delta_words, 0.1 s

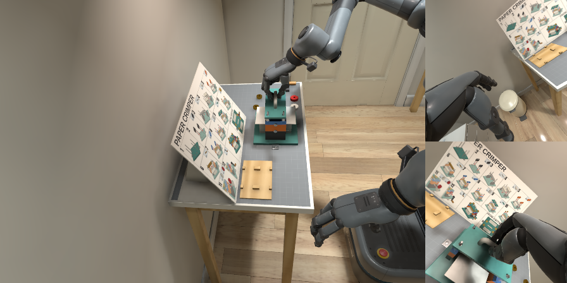R 132 646 873, -2 100 1, -99 -2 13, 7, tips 17 34 123, 24 58 124, 6 57 124, -14 43 56. L 200 611 332, 0 100 0, 100 0 -9, 96, tips 17 13 122, 29 -106 123, 6 -107 125, -18 -107 121. Base. Camera 1609, -9 69 72, 99 14 0

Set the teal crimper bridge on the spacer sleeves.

R down 5 away 1 tipnear 1 close 7t502515495i499493497m500493497r500500500 L left 1 tipaway 0 B500500500
